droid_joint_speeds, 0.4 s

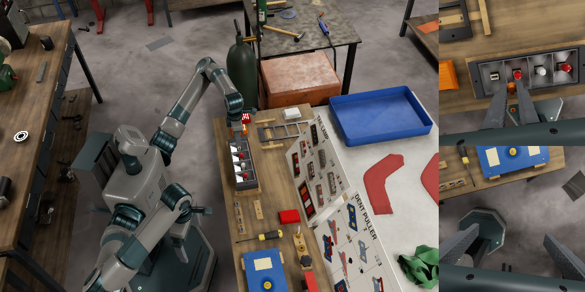R joints 148 48 -101 100 -45 115 -122, 416 -298 346, 0 0 -100, 0 -100 0, 128. L joints 144 65 -117 126 121 -95 79, 411 347 138, 1 -2 -100, 38 -93 2, 18. Torso joints 528. Base. Camera 805 -856 1541, -25 62 -75, 96 26 -11

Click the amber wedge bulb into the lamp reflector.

[0.00, 0.00, 0.00, 0.00, 0.00, 0.00, 0.00, 0.00, -0.11, 0.24, -0.04, 0.10, -0.22, -0.02, -0.10, 1.00, 0.000, 0.000, 0.000, 0.000]
